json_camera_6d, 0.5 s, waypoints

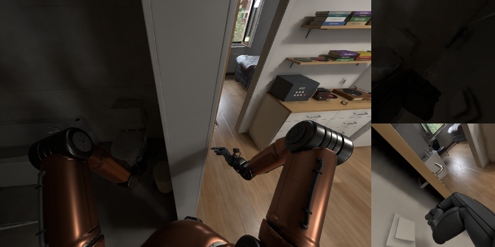R 156 151 724, -93 -12 35, 37 -28 89, 0, tips 18 37 67, 14 41 105, 5 37 63, -8 33 55. L -157 160 721, 84 -26 48, 54 33 -77, 0, tips 17 -37 68, 14 -40 104, 5 -37 63, -8 -34 56. Camera 1685, 0 -76 -65
{"right": {"position": [0.156, 0.151, 0.724], "rotation": [0.009, -0.953, -0.301, 0.369, -0.277, 0.887], "gripper": 0.000, "thumb": [0.018, 0.037, 0.067], "index": [0.014, 0.041, 0.105], "middle": [0.005, 0.037, 0.063], "ring": [-0.008, 0.033, 0.055]}, "left": {"position": [-0.157, 0.160, 0.721], "rotation": [-0.038, -0.907, -0.420, 0.543, 0.334, -0.770], "gripper": 0.000, "thumb": [0.017, -0.037, 0.068], "index": [0.014, -0.040, 0.104], "middle": [0.005, -0.037, 0.063], "ring": [-0.008, -0.034, 0.056]}}

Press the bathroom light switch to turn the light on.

{"right": {"position": [0.146, 0.161, 0.735], "rotation": [-0.014, -0.957, -0.289, 0.365, -0.274, 0.890], "gripper": 0.000, "thumb": [0.018, 0.038, 0.068], "index": [0.014, 0.041, 0.105], "middle": [0.005, 0.036, 0.063], "ring": [-0.008, 0.033, 0.055]}, "left": {"position": [-0.150, 0.168, 0.730], "rotation": [-0.032, -0.917, -0.397, 0.528, 0.322, -0.786], "gripper": 0.000, "thumb": [0.017, -0.037, 0.068], "index": [0.014, -0.039, 0.105], "middle": [0.005, -0.037, 0.063], "ring": [-0.008, -0.034, 0.056]}}
